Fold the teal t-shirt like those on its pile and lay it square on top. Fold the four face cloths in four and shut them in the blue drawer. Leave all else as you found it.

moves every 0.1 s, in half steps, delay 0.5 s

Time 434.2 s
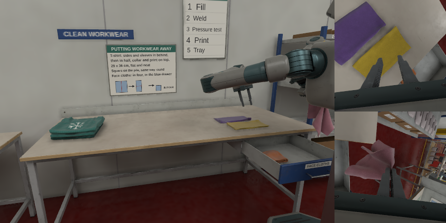C514 R745568575571569515567427514004e754475609 L643582612537593510586470459043e559535545

R460450542488488526500 L513476495525524479500
R458450544488488528500 L513478495527524479500
R457452548488488528500 L517478496527524481500
R454456549488488528500 L517478498527522481500
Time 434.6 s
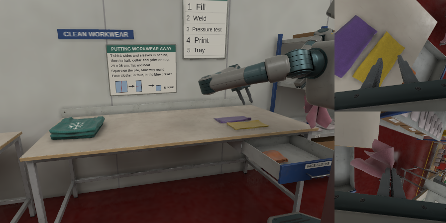C514 R739559581564575513574434517004e763466606 L644578612549586511574465442043e556537540

R454458551488488528500 L519478496525522481500
R454460551488488528500 L521478496525524479497
R454462551490486528500 L521480496525524479497
R454466551490484528500 L523480497527522479500
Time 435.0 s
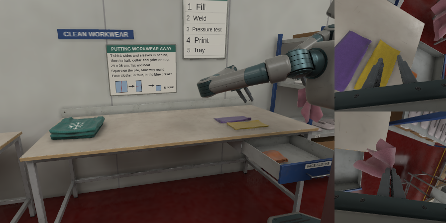C514 R732551589551585511581448526004e775463603 L646575611562577515560466427040e554540534

R454470549490482528500 L527480498529520482500
R454472549490480527500 L529480496531518482500
R456474550492478527500 L533480499532516483500
R456476550492478527500 L537480498532516483500
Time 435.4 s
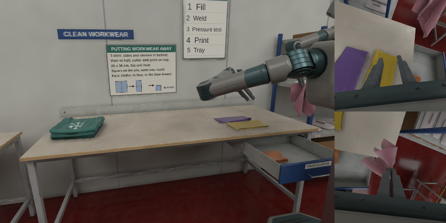C514 R724544598536593507587464535004e783464602 L649571610572567517546472416037e553544530

R459480546493480525500 L537482500530514484500
R464484541493482523500 L535484499526512485500
R470488532496486518500 L529488500519510488500
R479490522497490514500e503512503 L523490499514508491500
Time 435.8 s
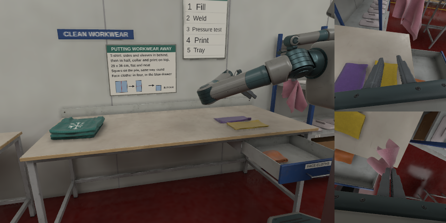C514 R716539607520598504587481546004e788467603 L653568610581556518532482407037e554549527

R487492512498494508500e502504500 L513492499510504494500
L507496497505502497500
hold
hold
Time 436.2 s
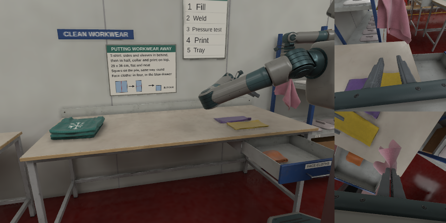C514 R709536615505600501582495556004e790471604 L659566610587545519523496403037e557555527

hold
hold
hold
hold
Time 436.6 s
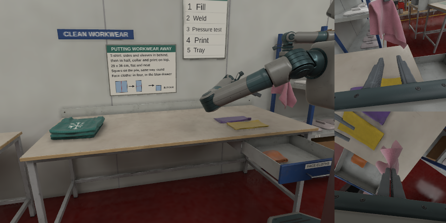C514 R707535617501600500580500559004e790471604 L661565610589540519521500402037e558557527

R503498497 L505498497
hold
hold
hold
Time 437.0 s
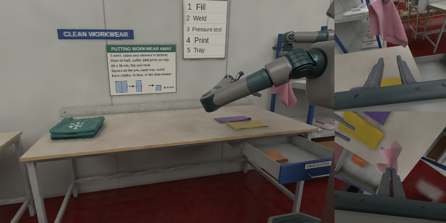C514 R706535618501600500580499559004e790471604 L661565610590540519521500402037e558557527

hold
hold
hold
hold
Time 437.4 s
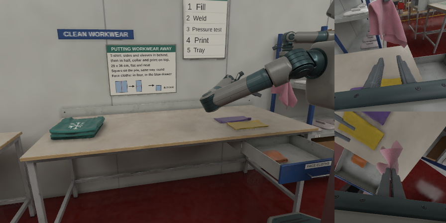C514 R707535617501600500580499559004e790471603 L661565610590540519521500402037e558557527

hold
hold
hold
hold
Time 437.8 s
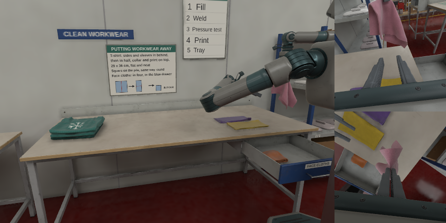C514 R707535617501600500580499559004e790471603 L661565610590540519521500402037e558557527

hold
hold
hold
hold
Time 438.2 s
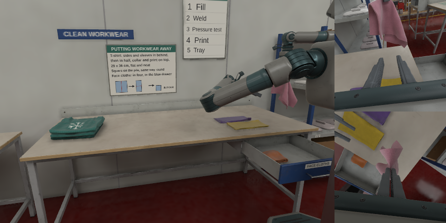C514 R707535617501600500580499559004e790471603 L661565610590540519521500402037e558557527

hold
hold
hold
hold
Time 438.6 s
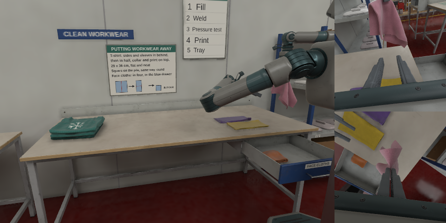C514 R707535617501600500580499559004e790471603 L661565610590540519521500402037e558557527

hold
hold
hold
hold
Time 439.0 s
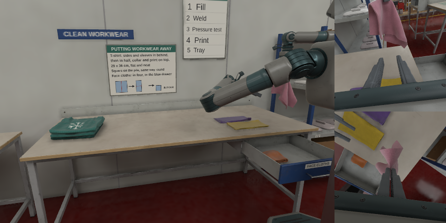C514 R707535617501600500580499559004e790471603 L661565610590540519521500402037e558557527

hold
hold
hold
hold
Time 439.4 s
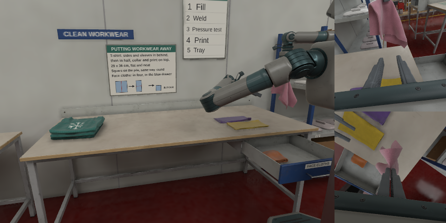C514 R707535617501600500580499559004e790471603 L661565610590540519521500402037e558557527

L507496504500500498500
L517494508501500496500
L529490517502500492500e518512520
L540490521503500488500e525518526
L549488527505500485500
L557488529506500483500
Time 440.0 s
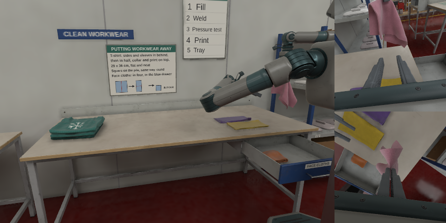C514 R707535617501600500580499559004e790471603 L661565610590540519521500402037e558557527

L563488528506500481500
L565488529504500480500
L566490525504500482500
L566490525503498484500
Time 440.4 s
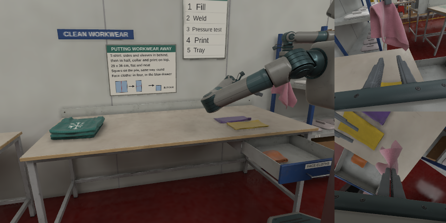C514 R707535617501600500580499559004e790471603 L666564613592536519520500402037e562560531

L569492523503498486500
L567494521503498486500
L564496518e547520531
L557498512501500494500e539514527
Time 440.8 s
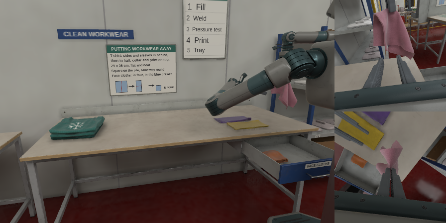C514 R707535617501600500580499559004e790471603 L676562618595525519520500402037e570567536

L545498508503500497500e530506523
L534500503
L520500502
hold
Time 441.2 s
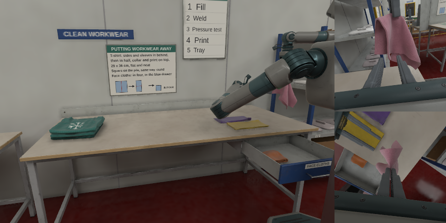C514 R707535617501600500580499559004e790471603 L688561622597516520520500402037e579572540

hold
hold
L501498496500500500495
hold
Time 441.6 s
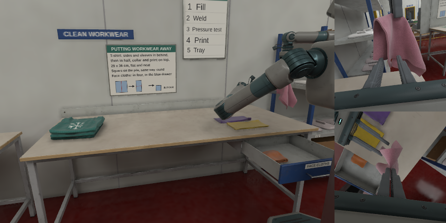C514 R707535617501600500580499559004e790471604 L695561624597514520520500402037e583573543

L500498498500500500495
L500498498
L500498498500500500495
hold
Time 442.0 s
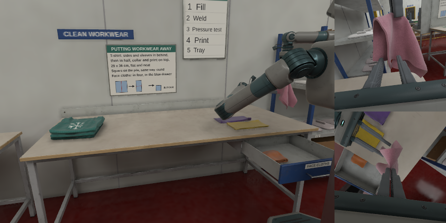C514 R707535617501600500580499559004e790471604 L696561624597514520520501402036e583573543

L500498498500500500495
hold
L500498498500500500495
hold
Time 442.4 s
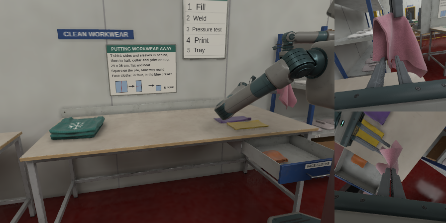C514 R707535617501600500580499559004e790471604 L696561624597514520520500402022e583573543

L501498496500500500497
hold
L500498498500500500497
L500498498
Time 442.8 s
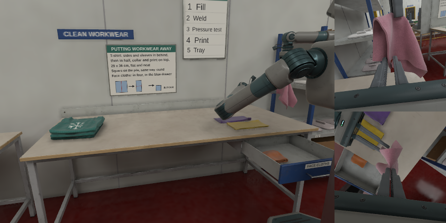C514 R707535617501600500580499559004e790471604 L696561624597514520520500402012e583573543

hold
hold
L500498498500500500497
hold
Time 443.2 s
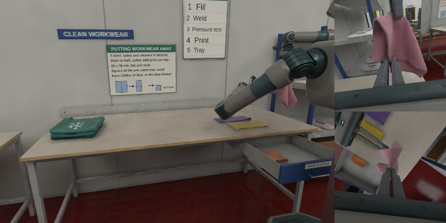C514 R707535617501600500580499559004e790471604 L696561624597514520520500402004e583573543

hold
L500498498500500500505
hold
hold
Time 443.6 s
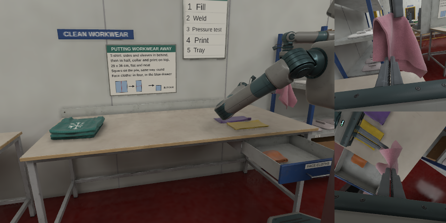C514 R707535617501600500580499559004e790471604 L696561624597514520520500402003e583573543

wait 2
R500498498501496504500 L497492497500500502500
R500498500502494509500 L489484495499500506500
R500498502503488515500 L480474496497500512500
R501498504504486521500 L473464494497500516500
R501500506504482528500 L466454495496500520500
R500498508504478529500 L462446496497500522500
R500498510505476532500 L462440494497502524500
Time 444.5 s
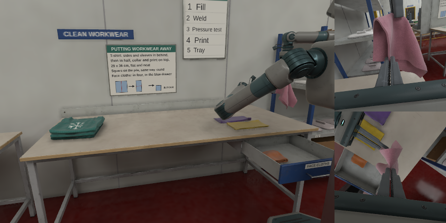C514 R707535618499600501579501561004e791472603 L695560624597515520520500402003e582572544

R500498510505476532500 L464438494494502525500
R497498512507478532500 L468436495494500527500
R497498512509480533500 L472434496494500529500
R494500511513480534500 L474430498493500531500
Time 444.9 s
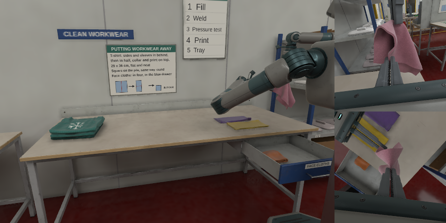C514 R707535619485599502573510568004e800477602 L690554624595525520521500402003e576562546

R492500510515482534500 L474428498493500533500e496388548
R485500511515482534500 L477426501492500535500e503384550
R483500513516482532500 L479426504492500535500e512384550
R481502512514482530500 L483430504493500531500
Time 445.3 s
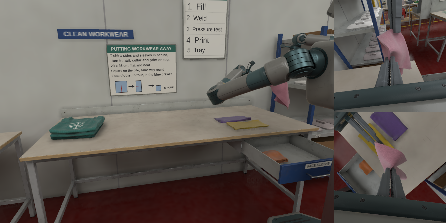C514 R706535621467594503560519578004e810485599 L684543623590540519520500402003e571547552

R481502510512484527500 L483436504494500529500
R484502507509488523500 L489448502495500523500
R489500506507492516500 L492460500496500518500
R493500503504496509500 L496476499
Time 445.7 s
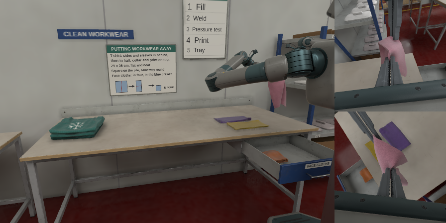C514 R704535624449586506547522585004e819493596 L680531624580558517520500402003e571529560

hold
R498498498
hold
hold
